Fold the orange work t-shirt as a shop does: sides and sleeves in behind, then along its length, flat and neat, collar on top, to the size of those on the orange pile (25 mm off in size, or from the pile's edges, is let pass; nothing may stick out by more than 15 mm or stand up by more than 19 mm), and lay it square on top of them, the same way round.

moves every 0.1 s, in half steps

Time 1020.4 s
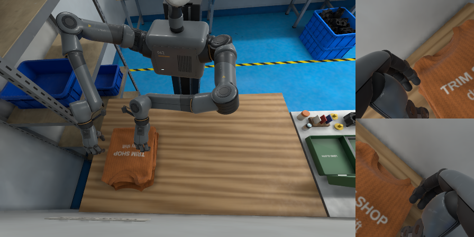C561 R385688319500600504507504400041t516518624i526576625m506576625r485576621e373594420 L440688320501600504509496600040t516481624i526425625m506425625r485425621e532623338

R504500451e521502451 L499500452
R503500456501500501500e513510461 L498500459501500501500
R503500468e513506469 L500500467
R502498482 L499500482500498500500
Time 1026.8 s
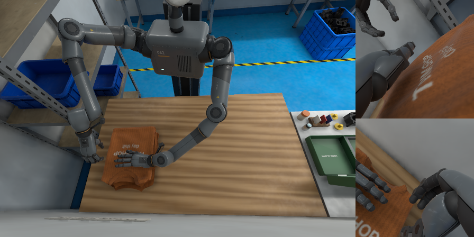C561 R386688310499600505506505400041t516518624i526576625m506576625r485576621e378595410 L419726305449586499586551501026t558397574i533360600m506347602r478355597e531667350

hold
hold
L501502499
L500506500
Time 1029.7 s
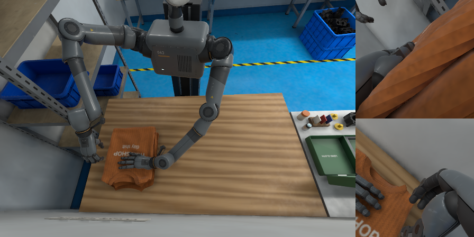C561 R386688310499600505506505400041t516518624i526576625m506576625r485576621e378595410 L419738305449586499586551501027t558397574i533358598m506347602r478355597e524673355

Li500498496
Lt499500500i500499498
Li500499499
L500502500t493497500
L500496500i500499498
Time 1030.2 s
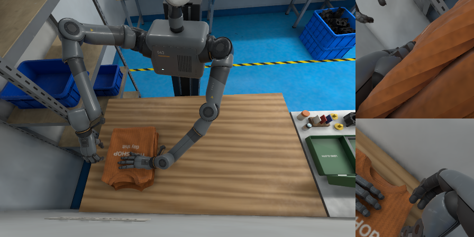C561 R386688310499600505506505400041t516518624i526576625m506576625r485576621e378595410 L419738305449586499586551501029t561398574i533358598m506347602r478355597e524673355

L500488500t496498500i500498497
L500478500t501501500i500499499
L500472500t503501500i500501500
L501468499i500502502
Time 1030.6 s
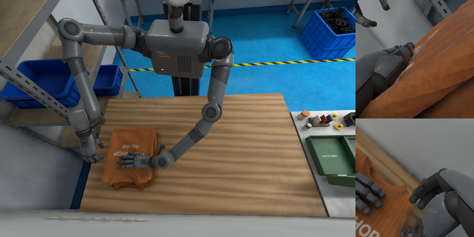C561 R386688310499600505506505400041t516518624i526576625m506576625r485576621e378595410 L419734305449586499586551502028t557397574i533356596m506347602r478355597e527671353

L501464501i500501501
L501460510
L502462520501502501500
L502474528501504501500
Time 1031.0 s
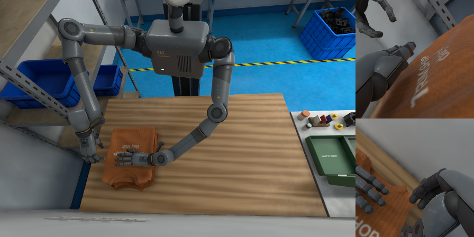C561 R386688310499600505506505400041t516518624i526576625m506576625r485576621e378595410 L419726307448586499586552501028t559397574i533357597m506347602r478355597e533668350

L503486536500506500500
L504494540500506500500
L505496541500508500500
L504498543500508500500
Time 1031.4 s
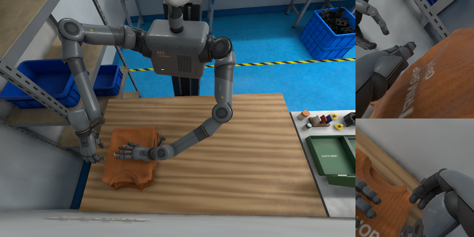C561 R386688310499600505506505400041t516518624i526576625m506576625r485576621e378595410 L420724316449586502586552497028t559397574i533357597m506347602r478355597e538667349

L504500543501508501500
L504502540501508501500
L503506538500508500500
L503510538500508500500
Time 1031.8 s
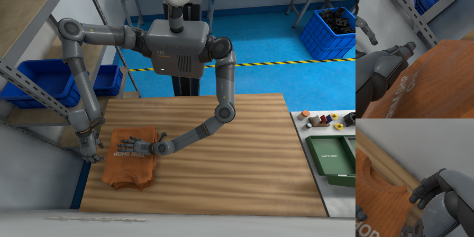C561 R386688310499600505506505400041t516518624i526576625m506576625r485576621e378595410 L420724324448585505585552493028t559397574i533357597m506347602r478355597e541668350

L503512536500508500500
L502508520
hold
hold
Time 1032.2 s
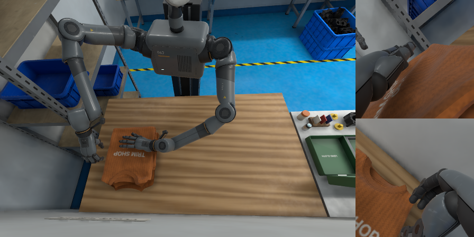C561 R386688310499600505506505400041t516518624i526576625m506576625r485576621e378595410 L421726330449586507585552489028t559397574i533357597m506347602r478355597e542669350

L500500500
hold
L500504500
L500510500
L500512500
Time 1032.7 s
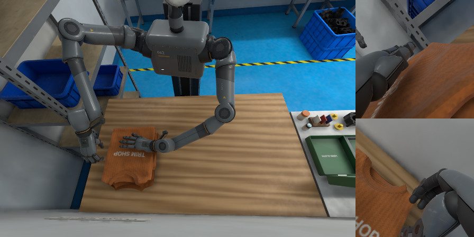C561 R386688310499600505506505400041t516518624i526576625m506576625r485576621e378595410 L421727330449586507585552489028t559397574i533357597m506347602r478355597e542669351

L500510500
L500510500
L500510500
L500512500
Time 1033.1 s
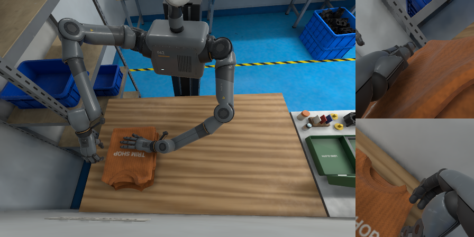C561 R386688310499600505506505400041t516518624i526576625m506576625r485576621e378595410 L421730330449585507585552489028t559397574i533357597m506347602r478355597e541671352

L500512500
L501510501
L501510501
L500512500
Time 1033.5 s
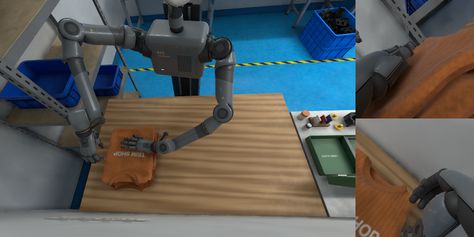C561 R386688310499600505506505400041t516518624i526576625m506576625r485576621e378595410 L421732330449586507585552489028t559397574i533357597m506347602r478355597e540672353

L499510499
L500510500
L501510501
L500512500
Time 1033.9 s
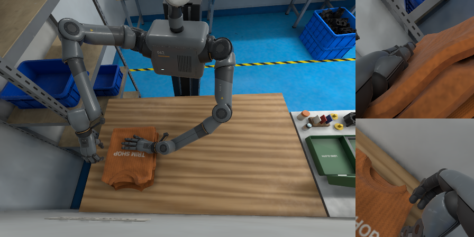C561 R386688310499600505506505400041t516518624i526576625m506576625r485576621e378595410 L421734330449586507585552489028t559397574i533357597m506347602r478355597e539674354

L500512500
L499510501
L500508500
L500508500
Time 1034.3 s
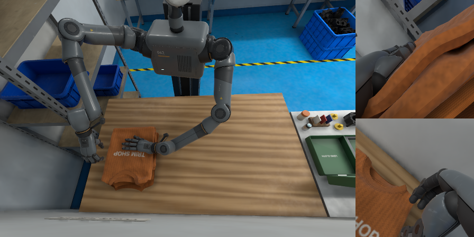C561 R386688310499600505506505400041t516518624i526576625m506576625r485576621e378595410 L421737330449586507585552489028t559397574i533357597m506347602r478355597e538675355

L500508500
hold
L500502500t501500500
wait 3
Lt498499500
hold
hold
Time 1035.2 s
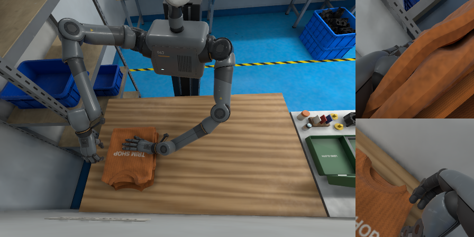C561 R386688310499600505506505400041t516518624i526576625m506576625r485576621e378595410 L421738330449586507585552489028t559397574i533357597m506347602r478355597e538675355

L500492500
L500484500
L500478500
L501474499
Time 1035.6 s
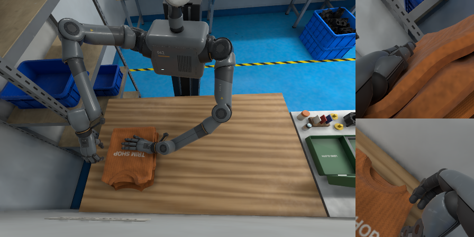C561 R386688310499600505506505400041t516518624i526576625m506576625r485576621e378595410 L421734330449586507585552489028t559397574i533357597m506347602r478355597e539674354

L501470501
L501466501
L500464500
L500466500
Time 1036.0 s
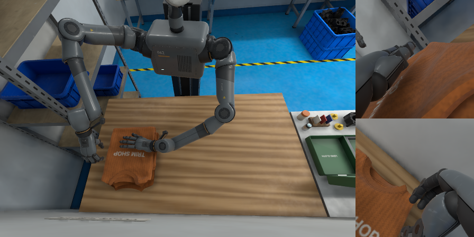C561 R386688310499600505506505400041t516518624i526576625m506576625r485576621e378595410 L421727330449586507585552489028t559397574i533357597m506347602r478355597e541670351

L500480500500502500500
L500492500
hold
hold
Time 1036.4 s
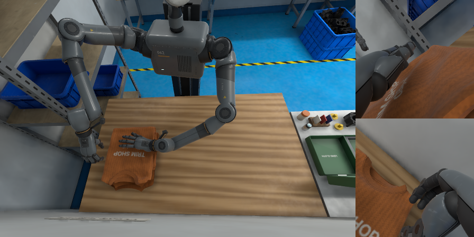C561 R386688310499600505506505400041t516518624i526576625m506576625r485576621e378595410 L421725330449586507585552489028t559397574i533357597m506347602r478355597e542668350

L509496489500498497500
L518492478499498493500
L524490470499496490500
L527490467499496490500
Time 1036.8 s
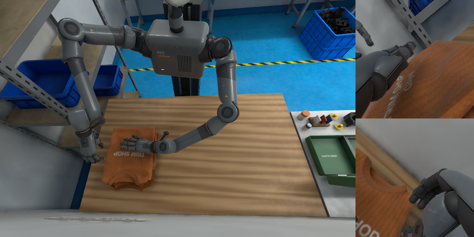C561 R386688310499600505506505400041t516518624i526576625m506576625r485576621e378595410 L425723325453588505588547490028t559397574i533357597m506347602r478355597e544663347

L530486462498496489500
L531486460498496486500
L534486458499496484500
L537486455499494484500
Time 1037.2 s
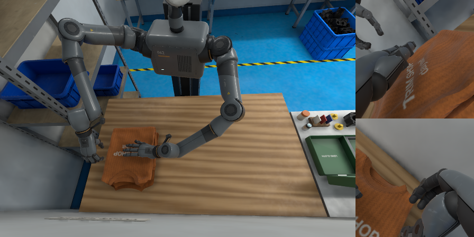C561 R386688310499600505506505400041t516518624i526576625m506576625r485576621e378595410 L432720316462593503592538493028t559397574i533357597m506347602r478355597e546653343

L537486455499494484500
L539486456499494482500
L540486455499494482500
L540484455499494482500
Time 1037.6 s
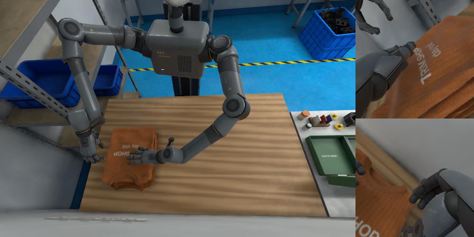C561 R386688310499600505506505400041t516518624i526576625m506576625r485576621e378595410 L440717307473596501596527497028t559397574i533357597m506347602r478355597e546642340

L539486456499494482500
L540488455499494482500
L540492458499494482500
L537492461499494482500
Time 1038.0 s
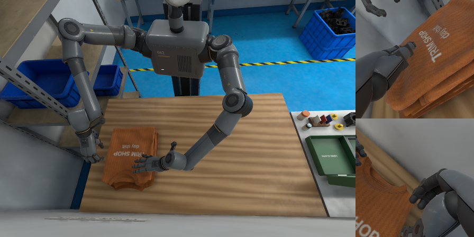C561 R386688310499600505506505400041t516518624i526576625m506576625r485576621e378595410 L450715297486599500599514502028t559397574i533357597m506347602r478355597e545632338

L533494465501494483500e487476498
L530494467501494483500e487484498
L524500473501496486500e483484499
L518504475499496487500e479486498
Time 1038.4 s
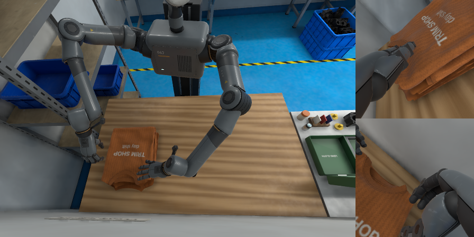C561 R386688310499600505506505400041t516518624i526576625m506576625r485576621e378595410 L457714289499600500600501506028t559397574i533357597m506347602r478355597e542628338

L514512482500496489500e479496498
L508514488500498492500e483506499
L506510495500498494500
L501504499
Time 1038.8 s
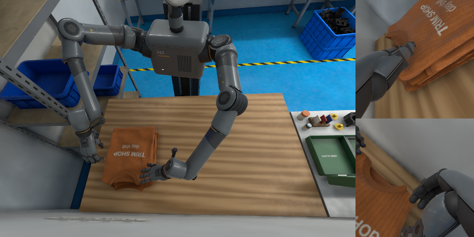C561 R386688310499600505506505400041t516518624i526576625m506576625r485576621e378595410 L459716287505600501600495508028t559397574i533357597m506347602r478355597e538628338

hold
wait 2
L501504501
L501508501499502501500
L500512503500502503500
